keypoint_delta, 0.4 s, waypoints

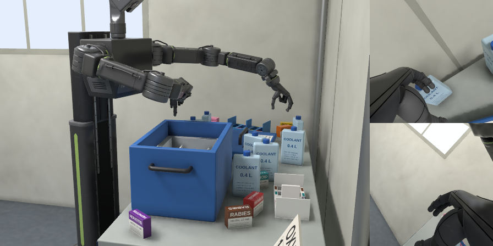R -51 372 1848, -7 92 38, -15 -39 91, 54, tips 13 6 105, 20 72 106, 5 73 105, -8 34 56, -18 33 50. L 439 368 1858, -13 99 1, -99 -13 6, 54, tips 13 -6 105, 20 -72 106, 5 -73 105, -8 -34 55, -17 -33 50. Base. Camera 580, 0 23 97, 100 0 0

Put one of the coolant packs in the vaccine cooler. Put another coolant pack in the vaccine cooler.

R499500499502501497500498505t500500500i500500500m500501500r500500500l500500500 L499499499497500501506501501t500500500i500500500m500499500r500500500l499500500 B541577498
